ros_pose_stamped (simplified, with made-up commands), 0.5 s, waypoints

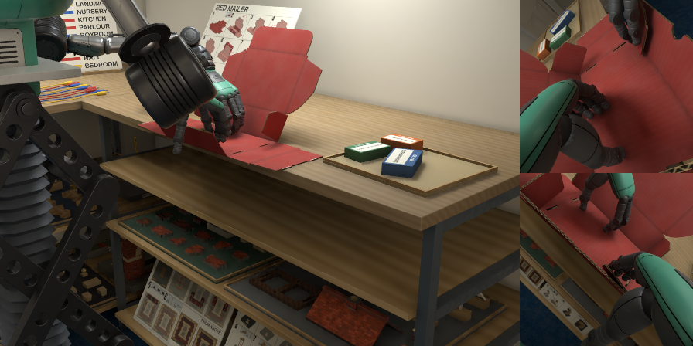R 330 -71 857, -2 7 -100, 96 26 -1, 96, tips 15 -12 123, 21 107 124, 4 107 125, -12 106 122, -28 103 103. L 481 51 837, 1 0 -100, -10 99 0, 57, tips 15 -11 125, 21 -83 125, 4 -84 125, -12 -83 122, -27 -85 110. Base. Camera -379 -1084 1205, 62 71 -32, 75 -66 -1
right_pose: {position: {x: 0.3297, y: -0.0712, z: 0.8573}, orientation: {x: -0.607, y: -0.794, z: -0.020, w: 0.030}}
right_gripper: {position: 0.0960}
right_thumb: {thumb_x: 0.0149, thumb_y: -0.0120, thumb_z: 0.1231}
right_index: {index_x: 0.0212, index_y: 0.1066, index_z: 0.1235}
right_middle: {middle_x: 0.0039, middle_y: 0.1069, middle_z: 0.1254}
right_ring: {ring_x: -0.0123, ring_y: 0.1064, ring_z: 0.1219}
right_little: {little_x: -0.0281, little_y: 0.1031, little_z: 0.1029}
left_pose: {position: {x: 0.4808, y: 0.0508, z: 0.8375}, orientation: {x: -0.052, y: 0.999, z: 0.000, w: 0.005}}
left_gripper: {position: 0.0571}
left_thumb: {thumb_x: 0.0152, thumb_y: -0.0111, thumb_z: 0.1248}
left_index: {index_x: 0.0208, index_y: -0.0828, index_z: 0.1254}
left_middle: {middle_x: 0.0040, middle_y: -0.0835, middle_z: 0.1253}
left_ring: {ring_x: -0.0121, ring_y: -0.0832, ring_z: 0.1217}
left_little: {little_x: -0.0270, little_y: -0.0853, little_z: 0.1097}
base: {forward: 0.0000, left: 0.0000, turn_left: 0.000}

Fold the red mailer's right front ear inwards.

right_pose: {position: {x: 0.3305, y: -0.0706, z: 0.8566}, orientation: {x: -0.607, y: -0.794, z: -0.020, w: 0.030}}
right_thumb: {thumb_x: 0.0149, thumb_y: -0.0121, thumb_z: 0.1232}
right_index: {index_x: 0.0214, index_y: 0.0986, index_z: 0.1259}
right_middle: {middle_x: 0.0038, middle_y: 0.1068, middle_z: 0.1253}
right_ring: {ring_x: -0.0123, ring_y: 0.1065, ring_z: 0.1219}
right_little: {little_x: -0.0281, little_y: 0.1045, little_z: 0.1025}
left_pose: {position: {x: 0.4790, y: 0.0530, z: 0.8239}, orientation: {x: -0.052, y: 0.999, z: -0.001, w: 0.000}}
left_gripper: {position: 0.0568}
left_thumb: {thumb_x: 0.0143, thumb_y: -0.0118, thumb_z: 0.1247}
left_index: {index_x: 0.0202, index_y: -0.0835, index_z: 0.1254}
left_middle: {middle_x: 0.0040, middle_y: -0.0848, middle_z: 0.1263}
left_ring: {ring_x: -0.0121, ring_y: -0.0831, ring_z: 0.1217}
left_little: {little_x: -0.0279, little_y: -0.0853, little_z: 0.1094}
base: {forward: 0.0001, left: 0.0001, turn_left: 0.000}
